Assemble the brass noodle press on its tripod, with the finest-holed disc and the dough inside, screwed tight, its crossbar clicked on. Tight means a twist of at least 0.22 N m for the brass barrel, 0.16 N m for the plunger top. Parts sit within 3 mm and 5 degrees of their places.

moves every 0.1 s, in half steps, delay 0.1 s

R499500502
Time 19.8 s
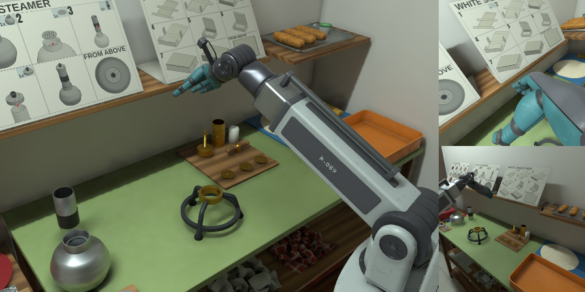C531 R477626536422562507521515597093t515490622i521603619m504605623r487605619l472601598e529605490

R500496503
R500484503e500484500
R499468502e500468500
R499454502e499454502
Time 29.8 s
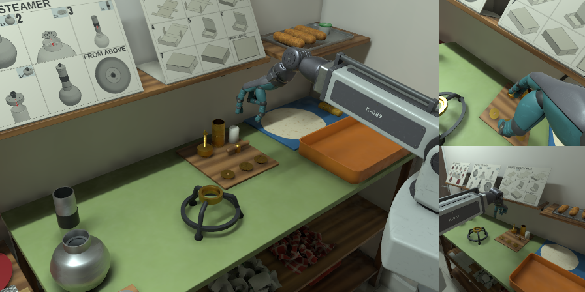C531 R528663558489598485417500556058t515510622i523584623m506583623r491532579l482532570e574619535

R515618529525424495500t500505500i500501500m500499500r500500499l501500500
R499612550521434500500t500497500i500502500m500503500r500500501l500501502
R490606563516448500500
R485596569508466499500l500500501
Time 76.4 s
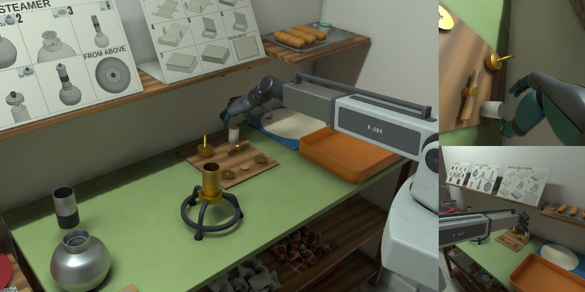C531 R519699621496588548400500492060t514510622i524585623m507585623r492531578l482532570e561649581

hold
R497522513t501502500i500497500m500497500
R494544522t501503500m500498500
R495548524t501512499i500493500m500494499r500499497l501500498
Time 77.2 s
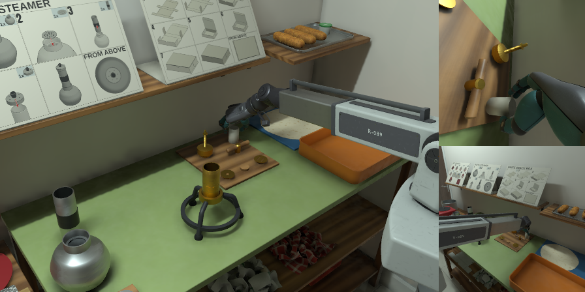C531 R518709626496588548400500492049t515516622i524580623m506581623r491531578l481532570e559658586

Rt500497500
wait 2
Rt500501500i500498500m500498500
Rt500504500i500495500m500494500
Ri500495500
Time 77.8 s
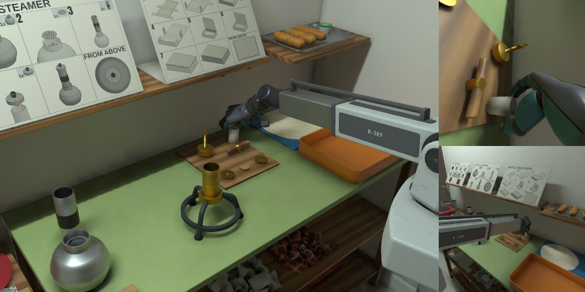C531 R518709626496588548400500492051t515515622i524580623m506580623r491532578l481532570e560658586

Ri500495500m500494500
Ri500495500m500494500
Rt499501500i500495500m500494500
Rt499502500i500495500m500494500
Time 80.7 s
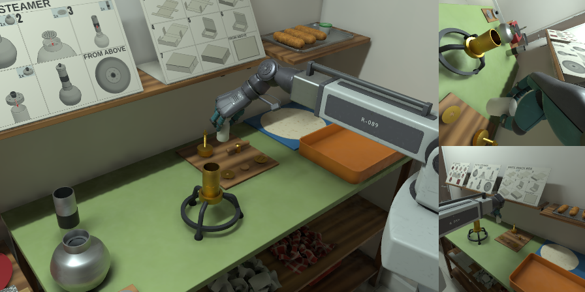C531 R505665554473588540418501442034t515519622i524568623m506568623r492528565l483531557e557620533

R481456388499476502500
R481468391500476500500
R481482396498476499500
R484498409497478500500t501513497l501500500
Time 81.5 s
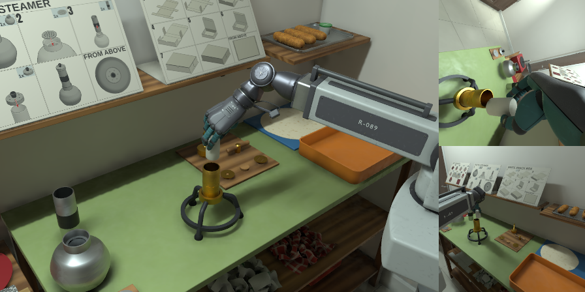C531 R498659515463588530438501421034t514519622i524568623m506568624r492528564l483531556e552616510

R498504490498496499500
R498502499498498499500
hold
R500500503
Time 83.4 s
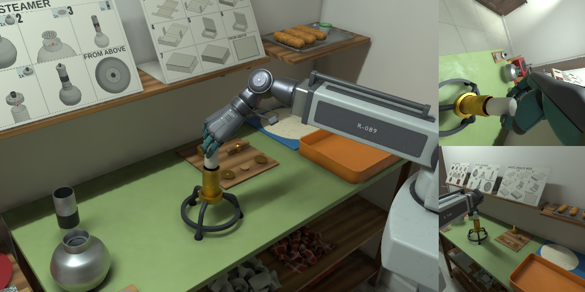C531 R498663513463588529440501420034t515519622i524568623m506568624r492528564l483531556e552618510

R500540503498500499500
R500538503
R500530503
R500518503
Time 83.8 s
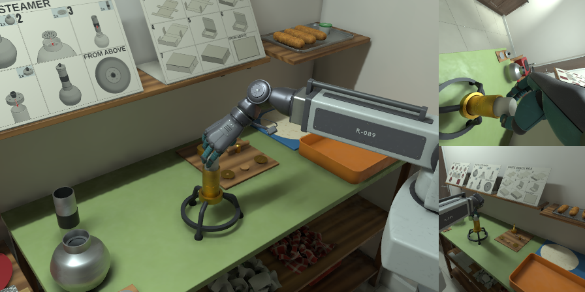C531 R498672513463588529440501420034t515519622i524568623m506568624r492528564l483531556e552625510

hold
hold
R500500500
hold
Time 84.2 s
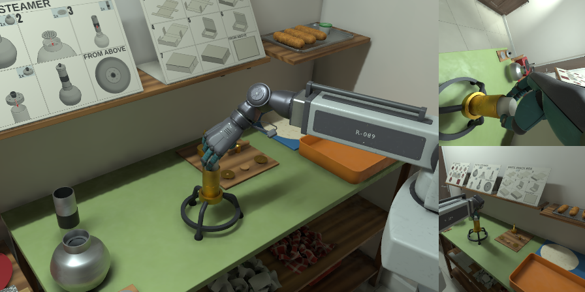C531 R498673513463588529440501420034t515519622i524568623m506568624r492528564l483531556e552626510

R500500503
hold
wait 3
Rt500507499i500497500m500496499r500500499
Rt499500500i500499500m500499500r500499500
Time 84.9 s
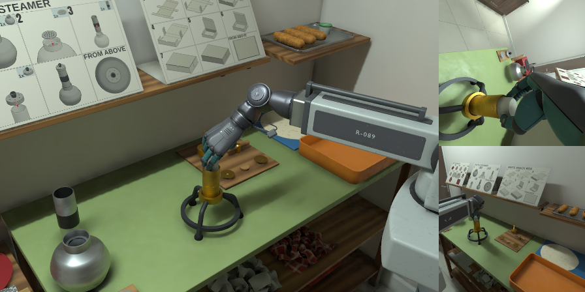C531 R498673513463588529440501420034t515519622i524568623m506568624r492528564l483531556e552626510

R500500503t500499500i500501500m500501500r499500500
Rr500501500
Rt501500500i500501500m500501500r500501500
Rt500499500i500501500m500501500
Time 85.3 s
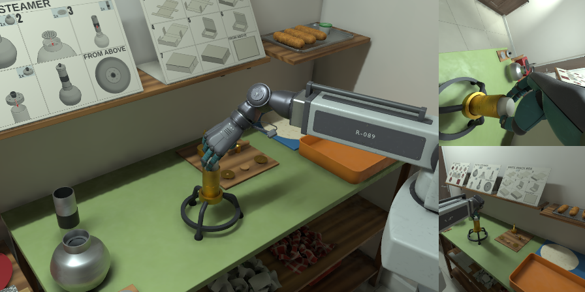C531 R498673513463588529440501420037t515518622i524569623m506569624r492528565l483531556e552626510

Rt500496500i500507500m500507500r500500503l500499504
Rt500494500i500510500m500511500r500499506l499500508
Rt500496500m500509499r499502509l499500506
Rt500499500l499502509
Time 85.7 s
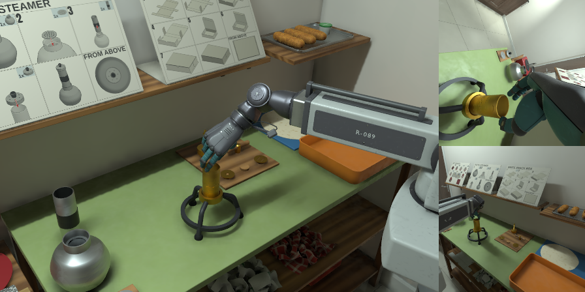C531 R498673513463588529440501420049t515514622i524577623m506578624r492528570l483530562e552626510

Rt500501500r499503506
Rt500502500l500502506
Rr500501503l500501502
Rr500500501l500501502
hold
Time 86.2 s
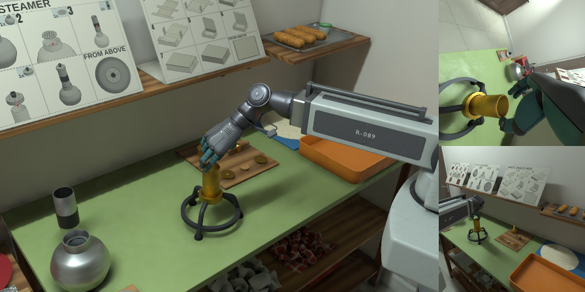C531 R498673513463588529440501420050t515515622i524579623m507580623r491532578l482533570e552626510

hold
hold
hold
R499500502
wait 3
R497488534494522498500t500496500i500505500m500504500
R494478569487544497500t500492500i500509500m500508500
R491484593484552497500t500489500i500511499m500510500
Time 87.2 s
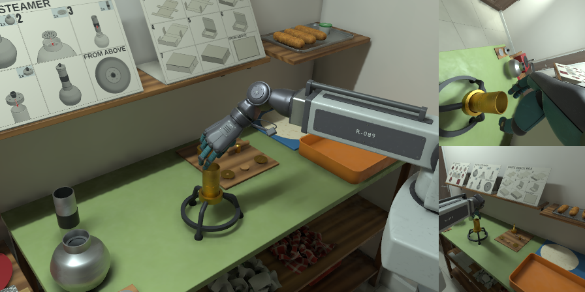C531 R498671520469590530429499430058t515511622i524584623m507584623r491532578l482533570e551624513

R492498604484552497500m500508500
R490508618484552500500
R489514626485554503500
R489518631486556504500
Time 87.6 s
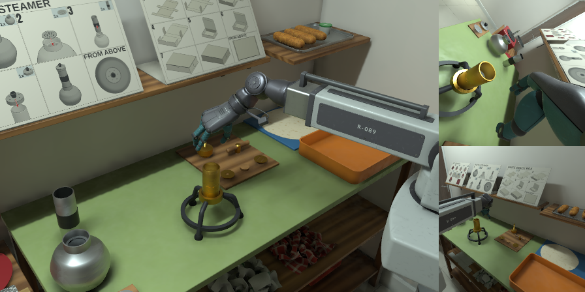C531 R496671543481594528408493461073t515503622i524591622m507592623r491532578l482533570e549625527

R492520631486556504500
R492520625486554507500
R492522620488552508500
R492526613489552509500
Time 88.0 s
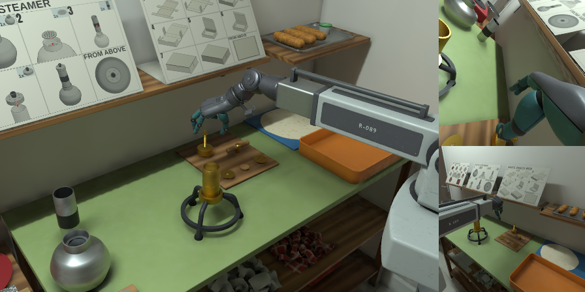C531 R495675566487596524401487496074t515503622i524591622m507592623r491532578l482533570e547628539

R495530607489554509500
R494534598490554512500
R495538588491552513500
R497540577494548513500
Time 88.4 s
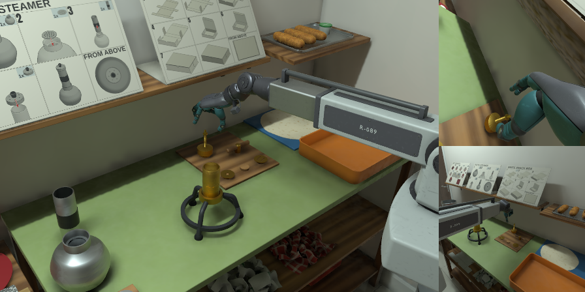C531 R494683589488597520409481538074t515503622i524591622m507592623r491532578l482533570e543637553

R497536564495544512500
R498528548498534509500
R497520534500524506500
R499514520502514504500
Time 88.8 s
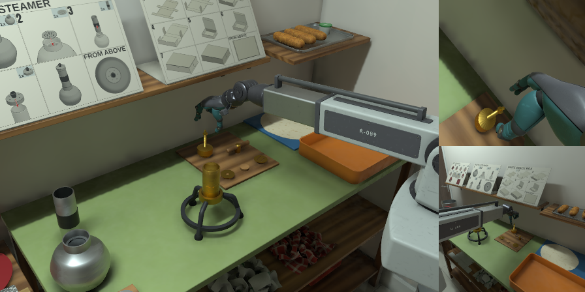C531 R493688599486597520423477560074t515503622i524591622m507592623r491532578l482533570e540643557

R499508510500508503500
R500502503
hold
hold
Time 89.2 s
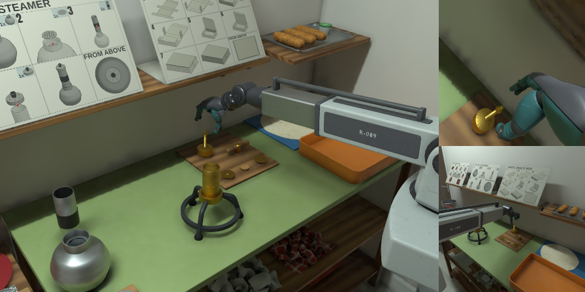C531 R493689600486597521426476562074t515503622i524591622m507592623r491532578l482533570e540644557

hold
R492528506494500492500
R485556511488500484500
R484570512484500478500
R488570511481500479500
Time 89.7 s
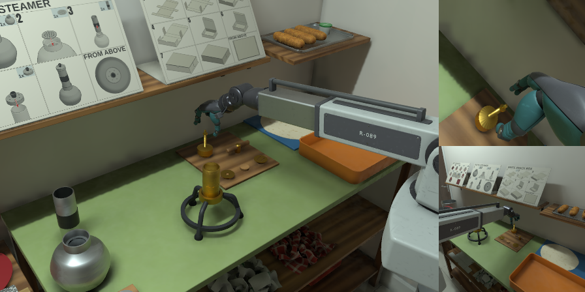C531 R492695601491598517425483563074t515503622i524591622m507592623r491532578l482533570e536647560

R493568508481500479500
R499562504483500480500
R502552501488500484500
R501544498491500489500
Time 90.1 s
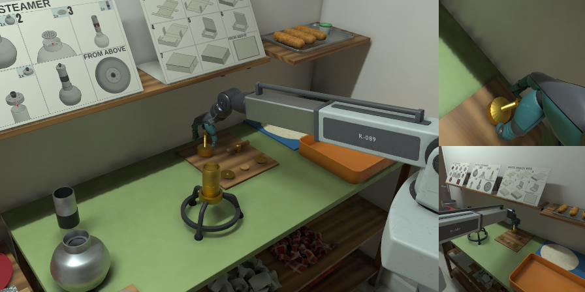C531 R491711602508600503423504564074t515503622i524591622m507592623r491532578l482533570e527656568

R501528498495500493500
R500516500
hold
hold
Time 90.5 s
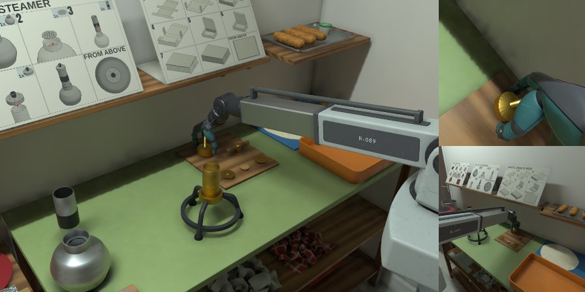C531 R491716602512599500424509564074t515503622i524591622m507592623r491532578l482533570e526659569

hold
Rt500505500i500496501m500497500
Rt500506500i500495501m500495500
hold
Rm500495500
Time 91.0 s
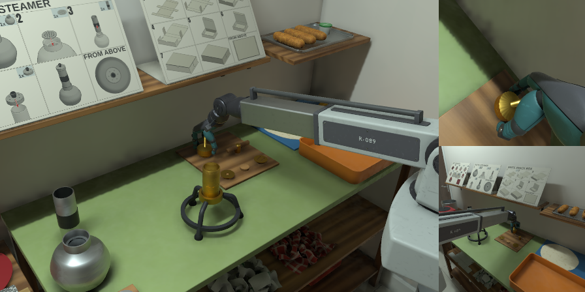C531 R491716602512599500424509564067t515507622i524588623m507589623r491532578l482533570e526658569

Ri500499500m500495500
Rt500501500m500495500
Rt500502500i500498500m500495500
Rt500503500i500497500m500495500
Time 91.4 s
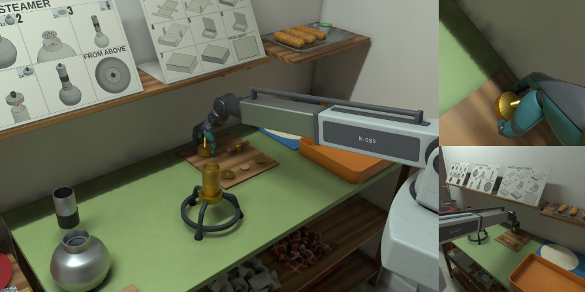C531 R491716602512599500424509564060t515509622i524586623m506583623r491532578l482533570e526658569

Rt500504500m500498500
Ri500498500m500500499
Rt500500499i500498500
Rt500498500
Rt500503499i500501500m500498500
